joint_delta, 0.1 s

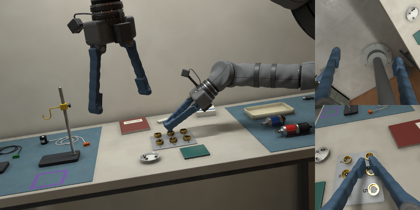R joints 47 10 -43 62 -126 56 -56, 720 48 842, 41 71 -57, 87 -50 0, 8. L joints -27 130 22 115 -84 79 -154, 445 354 1052, 0 0 -100, 21 -98 0, 124. Camera -190 692 1228, 80 -54 -27, -58 -80 -13

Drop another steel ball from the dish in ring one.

R500500502489507496489499
